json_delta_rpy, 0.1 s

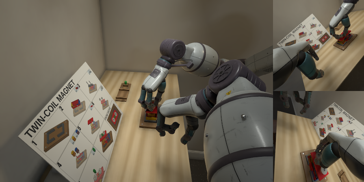R 626 -162 90, 1 1 -100, 58 82 1, 19, tips 21 38 152, 33 77 154, 9 79 154. L 521 59 153, 1 0 -100, -98 18 -1, 29, tips 22 -24 154, 22 -92 155, 9 -54 92. Base. Camera 523 478 570, 22 -81 -54, -96 -27 0

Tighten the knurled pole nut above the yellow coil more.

{"right": {"rotation": {"roll": -0.1, "pitch": -0.1, "yaw": -5.5}, "grip": 0.04}, "left": {"grip": 0.25}}
